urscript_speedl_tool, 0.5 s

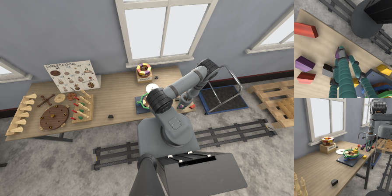R 330 911 373, -1 100 -1, -9 -1 -100, 41. Base. Camera 940, 0 89 46, 100 0 0

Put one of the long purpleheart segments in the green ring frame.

speedl(in_tool([-0.001, 0.000, -0.020, 0.00, 0.00, 0.00]), a=5)
rq_move(193)
set_base([0.000, 0.000, 0.000])
